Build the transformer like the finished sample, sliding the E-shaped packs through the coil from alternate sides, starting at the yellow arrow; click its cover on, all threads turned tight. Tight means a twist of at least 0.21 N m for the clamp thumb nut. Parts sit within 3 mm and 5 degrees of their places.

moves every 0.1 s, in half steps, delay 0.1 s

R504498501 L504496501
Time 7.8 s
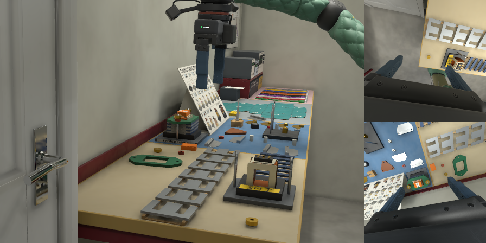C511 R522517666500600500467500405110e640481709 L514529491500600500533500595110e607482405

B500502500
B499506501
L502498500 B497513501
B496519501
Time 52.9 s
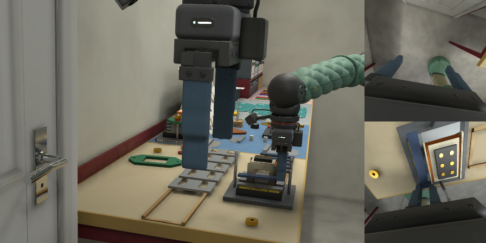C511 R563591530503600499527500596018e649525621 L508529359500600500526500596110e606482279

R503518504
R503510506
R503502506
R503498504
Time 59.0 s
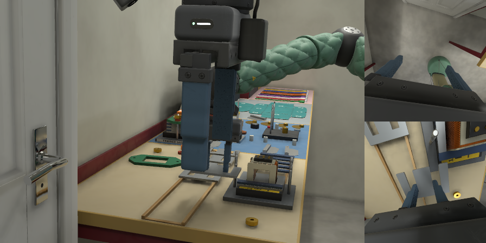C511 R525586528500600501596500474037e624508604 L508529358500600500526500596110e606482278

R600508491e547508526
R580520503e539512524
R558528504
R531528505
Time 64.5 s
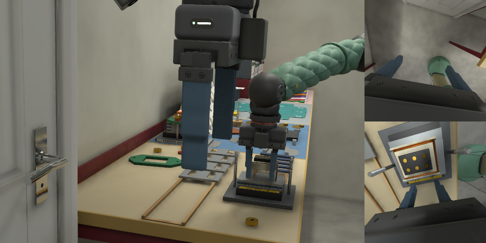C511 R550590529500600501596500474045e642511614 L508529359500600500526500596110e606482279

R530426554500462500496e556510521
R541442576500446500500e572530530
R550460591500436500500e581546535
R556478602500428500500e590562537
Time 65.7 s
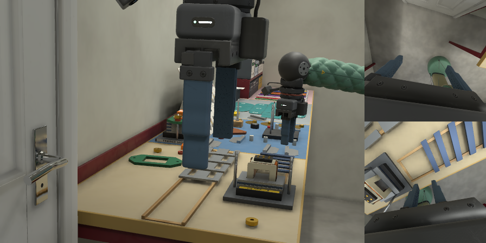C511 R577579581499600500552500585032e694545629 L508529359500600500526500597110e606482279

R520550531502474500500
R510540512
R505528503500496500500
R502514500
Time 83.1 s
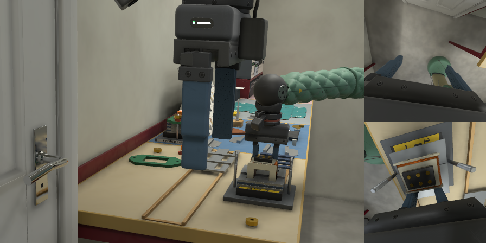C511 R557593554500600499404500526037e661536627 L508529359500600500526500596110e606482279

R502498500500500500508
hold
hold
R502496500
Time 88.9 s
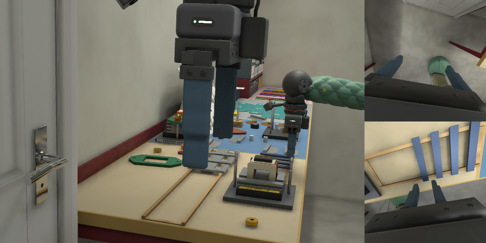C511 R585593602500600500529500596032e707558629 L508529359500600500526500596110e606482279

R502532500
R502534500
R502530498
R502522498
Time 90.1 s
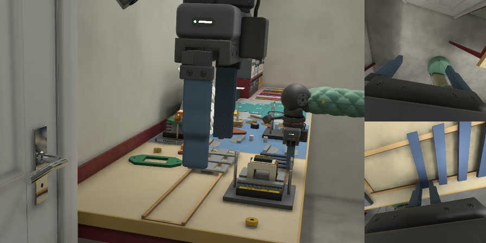C511 R585603602500600500528500596018e708559629 L508529359500600500526500596110e606482279

hold
R502484500
R502470498
R498450488
R494434477
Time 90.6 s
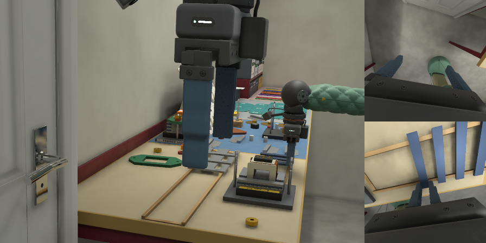C511 R585599602500600500528500596018e708559629 L508529359500600500526500597110e606482279

R486424452e458464505
R477424427e442452506
R472432407e428442504
R468442398500498498500
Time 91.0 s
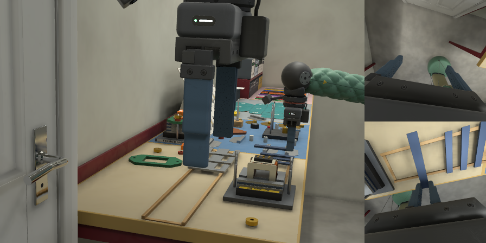C511 R582585590500600500528500596018e701553630 L508529359500600500526500597110e606481279

R468452394
R467460390
R467468388e409438491
R464476386e404434486
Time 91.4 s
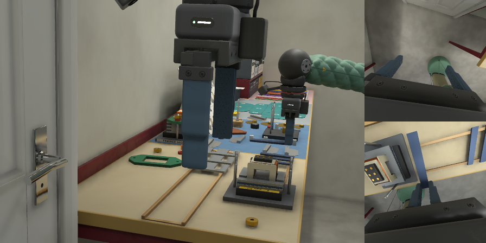C511 R575575567501600500527499596018e685541629 L508529359500600500526500596110e606482279

R464484384498500498500e397438481
R464494386498498498500e395446477
R468508394e400454474
R472522405e406466473
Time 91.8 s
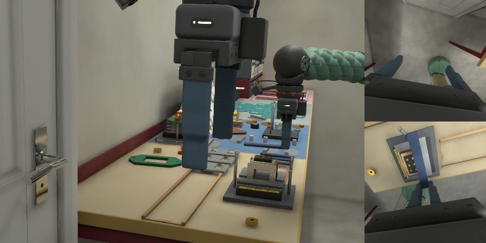C511 R567574543502600500527500596018e665528625 L508529359500600500526500596110e606482279

R480538432500500500500e426486480
R489548457e447500489
R497542482e473508497
R501532496
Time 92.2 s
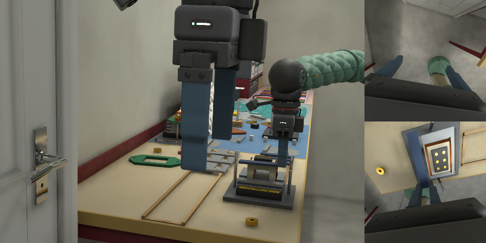C511 R563582530503600500526499596018e650523621 L508529359500600500526500596110e606482279

R502514502
hold
hold
hold
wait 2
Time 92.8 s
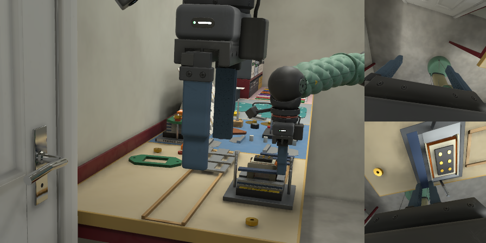C511 R563585529503600500526499596018e649524621 L508529359500600500526500597110e606482279

hold
hold
R503498504
hold
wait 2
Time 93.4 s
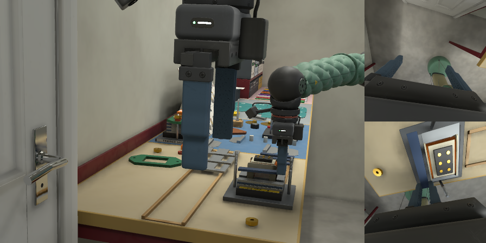C511 R563586530503600500526500596018e649525621 L508529359500600500526500596110e606482279

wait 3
R502504502
R503512504
R503516506
R505518505
R505516503
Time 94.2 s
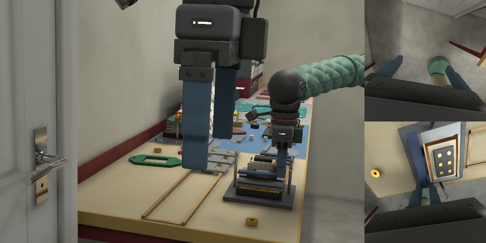C511 R563588530503600500526499596018e649526622 L508529359500600500526500596110e606482279

R503512504
R503504504
R503500506
hold
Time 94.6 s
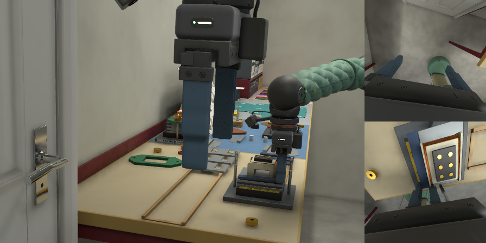C511 R564591531503600500526500596018e650528622 L508529359500600500526500596110e606482279

R502498502498500502510
R502498500500500502507
R502496502500500500500
hold
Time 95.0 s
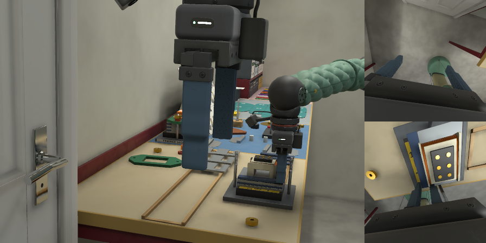C511 R564591532502600499526500596028e650528623 L508529359500600500526500596110e606482279

R502498500
hold
hold
hold
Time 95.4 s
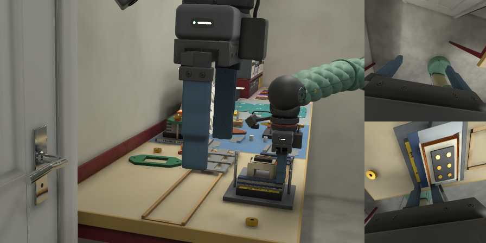C511 R564591531502600499526500596025e650528622 L508529359500600500526500596110e606482279

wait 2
R502484502
R503468504500502500500
R497448509500506500500e501478494
R491430516500512500500
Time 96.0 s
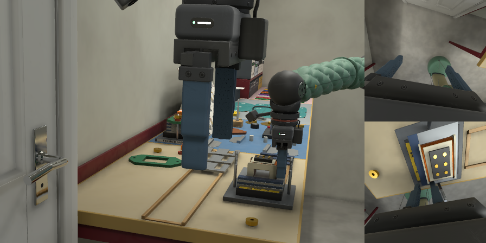C511 R564587532502600499527500596025e651527622 L508529359500600500526500596110e606482279

R479422534500524502500
R467428554502540502507
R453446579502556500500e504486497
R443466593502566500513e500492498
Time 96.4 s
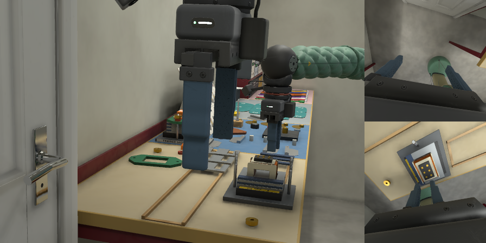C511 R558572541501600500549500587026e654523622 L508529359500600500526500597110e606482279

R436486602502574502500e496498499
R435500605502576502500e489500498
R435512605502576502500e483502497
R435524605502576502508e477504496
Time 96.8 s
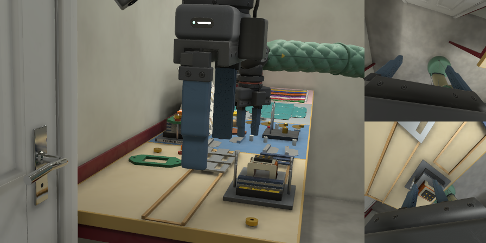C511 R543570562501600499587499550038e654522622 L508529359500600500526500597110e606482279

R436536602502574502500
R440542598502570502500
R445550591502566502500
R451556579502558502500
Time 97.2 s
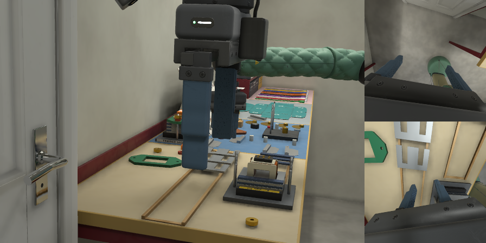C511 R529578583501600500600499499046e651523621 L508529359500600500526500596110e606482279

R465558557502542502500
R478556536502528502500e475512496
R491546518
R497532505500504502500
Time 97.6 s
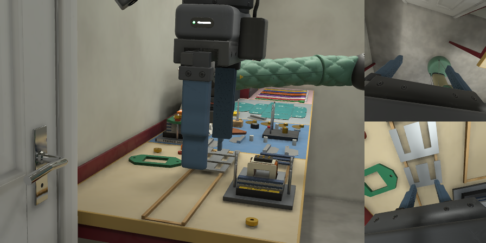C511 R522589594501600500596499472046e646527621 L508529359500600500526500596110e606482278

R502518500
hold
hold
hold
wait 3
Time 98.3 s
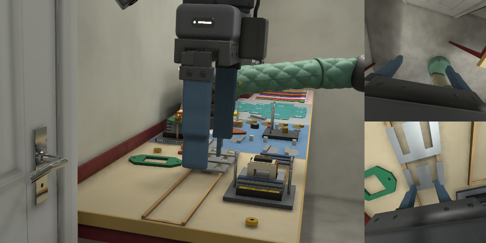C511 R522594594500600500596500471046e646528621 L508529359500600500526500596110e606482278

R502496498
hold
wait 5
R502510498
R502522498
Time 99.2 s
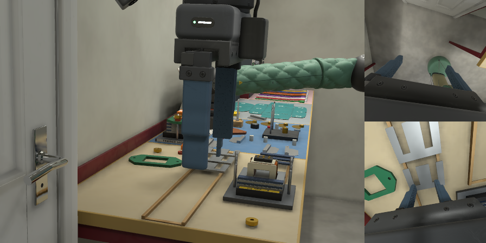C511 R522594594500600500596500471046e646528621 L508529359500600500526500596110e606482278

R502532500500502500500
R502534500
R502532500
R502524500
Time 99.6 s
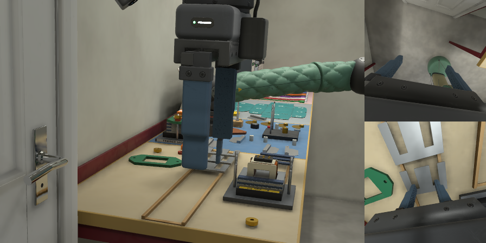C511 R522600594500600500595500470046e645531622 L508529359500600500526500596110e606482278

R502510500
hold
hold
R502496498500500500460
R502496498500500500460
